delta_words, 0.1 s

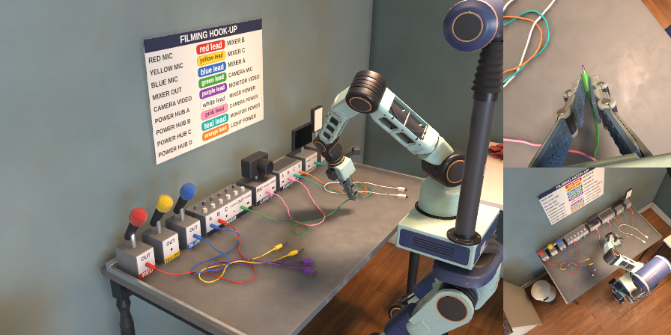R 349 820 1686, 40 87 29, 57 1 -82, 10. Base. Camera 899, -1 39 92, 100 3 0

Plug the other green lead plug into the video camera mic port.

R left 37 up 18 away 4 ccw 14 close 10 B500500500
